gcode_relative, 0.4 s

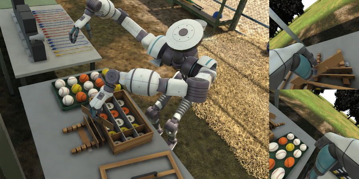R 533 -593 343, 1 0 -100, 99 -15 1, 119, tips 21 -14 152, 30 130 154, 6 130 155. L 852 -83 174, 3 1 -100, -99 -13 -3, 0, tips 21 -47 153, 33 -66 154, 9 -67 154. Base. Camera 1471 595 1170, -62 -44 -65, -65 75 11

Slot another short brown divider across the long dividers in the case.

T2 G91 G1 X-38.8 Y19.0 Z0.1 A0.5 B-0.8 C16.2 S0.0
